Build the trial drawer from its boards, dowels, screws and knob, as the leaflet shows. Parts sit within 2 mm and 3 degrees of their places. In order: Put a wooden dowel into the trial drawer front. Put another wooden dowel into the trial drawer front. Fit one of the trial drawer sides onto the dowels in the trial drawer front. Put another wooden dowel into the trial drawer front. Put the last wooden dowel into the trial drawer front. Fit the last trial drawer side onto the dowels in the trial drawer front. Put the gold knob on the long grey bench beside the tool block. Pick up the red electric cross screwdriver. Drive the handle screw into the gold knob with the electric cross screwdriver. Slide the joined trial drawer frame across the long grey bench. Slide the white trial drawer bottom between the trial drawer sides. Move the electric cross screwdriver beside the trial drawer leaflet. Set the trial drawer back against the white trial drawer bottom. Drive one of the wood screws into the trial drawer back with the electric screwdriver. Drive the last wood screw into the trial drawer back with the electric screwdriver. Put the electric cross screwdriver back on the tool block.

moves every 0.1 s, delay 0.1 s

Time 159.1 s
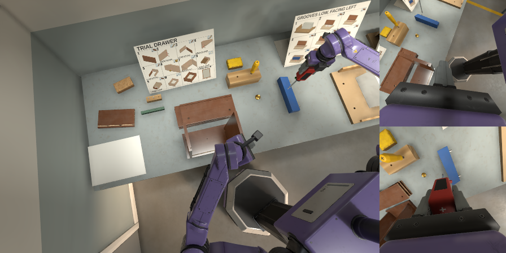C576 R633721371500600501600500497046e702677324 L557696282556578528542503409000e504688193

R470499502500487500500 L452511509497472504500
R462499501500482500500 L439514510497462505500
R457500499500478500500 L432516509498455504500
R456500498500477500500 L429517508500451503500
R457501497501476500500 L427517508502450502500
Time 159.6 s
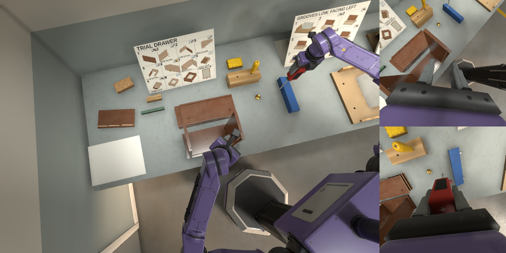C576 R621721372500600500599500517046e693675327 L538701286536581545576502435040e503688186

R457500497501476500500 L427517508505450500500
R457500497501476500500 L426516508508450498500e502509472
R458501497500477501500 L428516507511452497500e503512477
R465506498500481501500 L434517506512457497500
R475512498500486501500 L445518505512464497500
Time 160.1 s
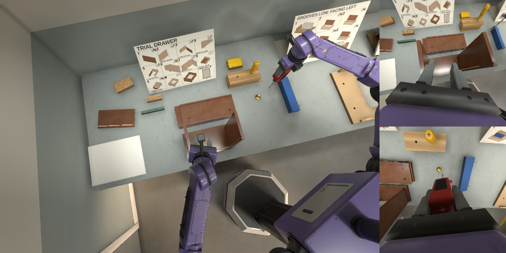C576 R604722371500600501588500547046e678673329 L509707288500577564600503496040e504690174

R487517499 L463521503509475498500
R495517499 L481523501
R499513500 L493518500
hold
hold
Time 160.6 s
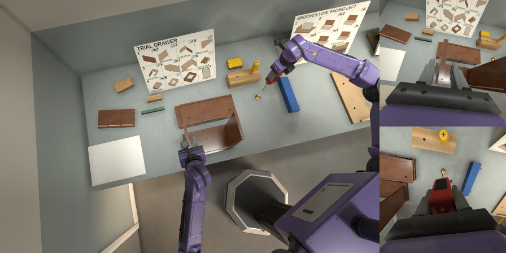C576 R599728370499600500583500555046e673675330 L497715289484571569597500523040e505694169

hold
hold
L501500500
hold
hold
hold
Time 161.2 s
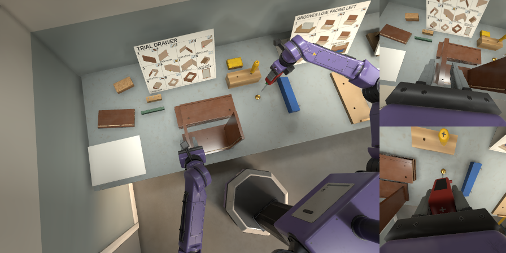C576 R599728370499600501583500555046e673676330 L497716289483571569597500523040e505694169

L500506505
L499512512
L498518518
L496520521
L496521521
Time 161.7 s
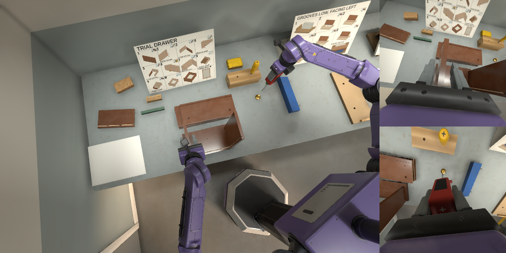C576 R599728370499600501583500555046e673676330 L497719293484571569597500523040e504695172

L496520519
L497514513
hold
hold
hold
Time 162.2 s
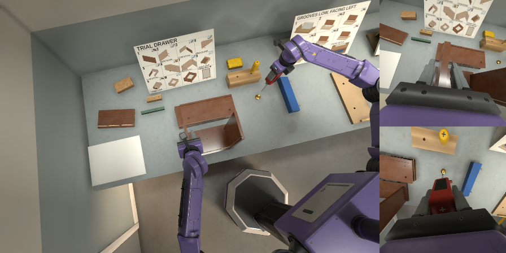C576 R599728370499600501583500555046e673676330 L495726299484571569597500523040e504698178

hold
L500500499500500500460
hold
hold
hold
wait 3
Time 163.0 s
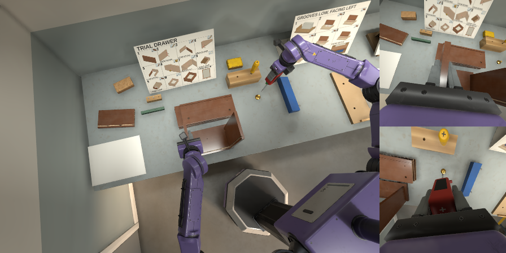C576 R599728370499600501583500555046e673676330 L495726299483570569597500523017e504698178

L501498500500500498500
L502496500501500496500
L502493500501500493500
L503490500501500492500
L503482500501501492500
L503474499
L502468498502500495500
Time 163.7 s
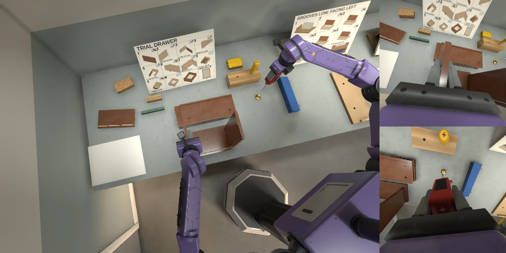C576 R599729371500600500583500555046e673676330 L495724299487572569597496523018e504698178

L502467498
L503473497502500494500
hold
L502490498
hold
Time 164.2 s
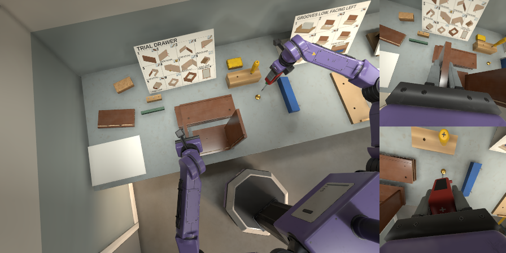C576 R599729371500600500583500555046e673676330 L495715299489571569597493523019e504695179

hold
hold
L503496498502500495500
hold
hold
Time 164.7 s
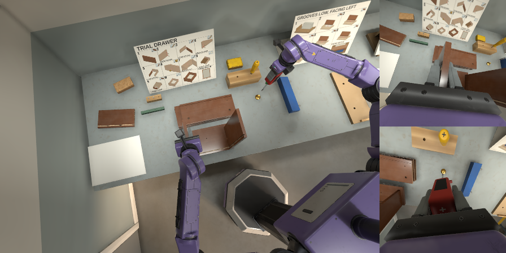C576 R599729371500600500583500555046e673676330 L495714299489571570597493523019e504695179

L502497497501500495500
hold
hold
hold
hold
